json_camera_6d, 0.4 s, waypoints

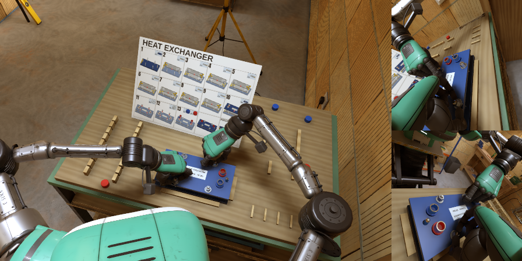R 61 107 960, -4 59 80, -92 30 -26, 1, tips 18 36 106, 18 60 108, 7 45 63, -10 43 56, -22 41 51. L -66 159 919, -4 59 80, -95 23 -22, 10, tips 19 -30 108, 17 -65 109, 6 -44 65, -10 -42 57, -22 -41 51. Base. Camera 907, 4 -59 -81
{"right": {"position": [0.061, 0.107, 0.960], "rotation": [0.394, 0.748, -0.533, -0.918, 0.298, -0.260], "gripper": 0.001, "thumb": [0.018, 0.036, 0.106], "index": [0.018, 0.060, 0.108], "middle": [0.007, 0.045, 0.063], "ring": [-0.010, 0.043, 0.056], "little": [-0.022, 0.041, 0.051]}, "left": {"position": [-0.066, 0.159, 0.919], "rotation": [0.312, 0.771, -0.555, -0.949, 0.228, -0.217], "gripper": 0.010, "thumb": [0.019, -0.030, 0.108], "index": [0.017, -0.065, 0.109], "middle": [0.006, -0.044, 0.065], "ring": [-0.010, -0.042, 0.057], "little": [-0.022, -0.041, 0.051]}, "base": [0.000, 0.000, 0.000]}

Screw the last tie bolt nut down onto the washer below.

{"right": {"position": [0.061, 0.107, 0.960], "rotation": [0.394, 0.748, -0.534, -0.918, 0.299, -0.259], "gripper": 0.000, "thumb": [0.020, 0.054, 0.095], "index": [0.022, 0.042, 0.096], "middle": [0.007, 0.045, 0.063], "ring": [-0.010, 0.043, 0.056], "little": [-0.022, 0.041, 0.051]}, "left": {"position": [-0.068, 0.159, 0.919], "rotation": [0.837, 0.456, -0.303, -0.546, 0.661, -0.514], "gripper": 0.002, "thumb": [0.017, -0.035, 0.107], "index": [0.018, -0.060, 0.107], "middle": [0.006, -0.043, 0.074], "ring": [-0.010, -0.041, 0.066], "little": [-0.021, -0.039, 0.059]}, "base": [0.000, 0.000, 0.000]}
